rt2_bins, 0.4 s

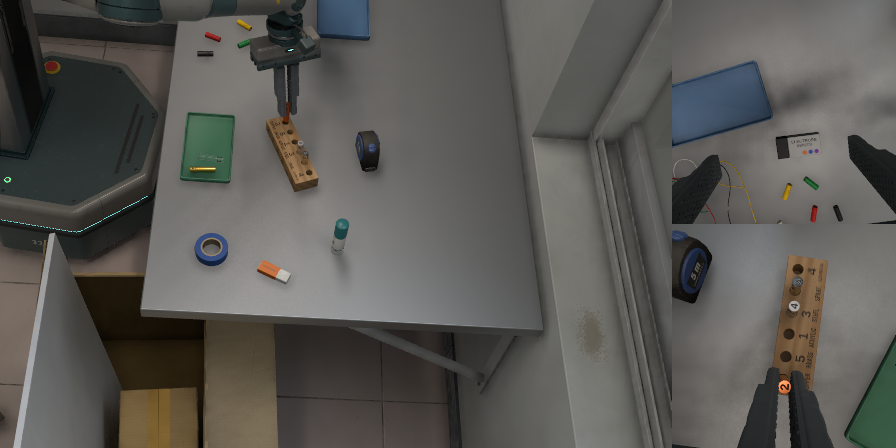R 638 -319 75, 12 -22 -97, -87 -49 0, 11. L 668 -61 232, 0 0 -100, 0 -100 0, 128. Camera 729 -1547 1538, 2 55 -83, 99 12 11

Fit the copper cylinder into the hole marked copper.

0 128 129 126 128 128 128 255 128 128 128 128 128 128 0
